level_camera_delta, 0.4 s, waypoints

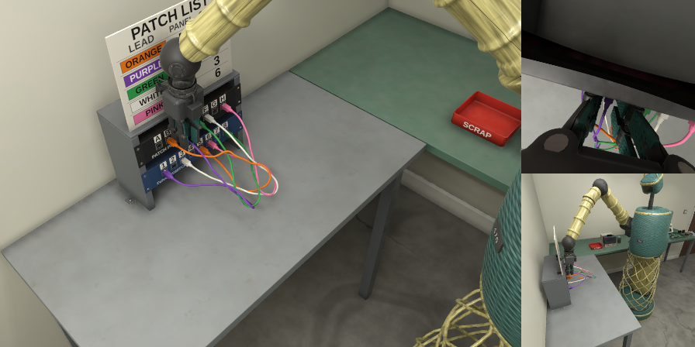R -194 831 939, -8 99 7, 69 0 72, 23. Base. Camera 1029, -1 72 70, 100 2 0

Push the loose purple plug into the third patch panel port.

R515472485501500504508 B500500500
